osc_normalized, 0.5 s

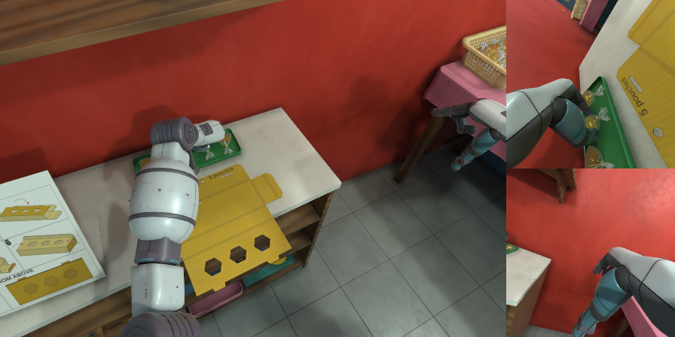R 593 -431 212, 42 5 -90, 88 -27 40, 83, tips 21 -14 152, 22 126 154, 8 54 93. L 1034 37 25, 49 7 -87, -14 99 0, 12, tips 21 -35 153, 23 -81 155, 8 -54 89. Base. Camera 397 222 782, 51 -29 -81, -51 -86 -1

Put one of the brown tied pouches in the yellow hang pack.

[0.000, 0.000, 0.000, 0.000, 0.000, 0.000, -0.40, 0.000, 0.000, 0.000, 0.000, 0.000, 0.000, 0.000, 0.000, 0.000, -0.133, -0.007, 0.237, 0.000, 0.000, 0.000, 0.87, 0.000, 0.000, 0.000, -0.003, 0.006, -0.003, 0.000, -0.006, -0.014, 0.000, 0.000, 0.000]
